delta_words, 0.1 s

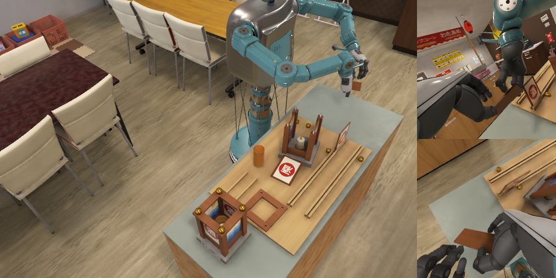R 632 1062 1319, 45 59 67, -18 79 -58, 25, tips 16 19 107, 17 74 107, 6 45 65. L 672 1035 1354, -8 84 -53, -37 47 80, 22, tips 15 -28 124, 21 -65 125, 4 -65 125. Base. Camera 2101, -7 73 68, 100 10 0

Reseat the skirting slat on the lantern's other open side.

R close 16t500504499i501496499m500500500 L down 3 near 2 tipnear 1 open 1t500500500i500500500m500500500 B500500500
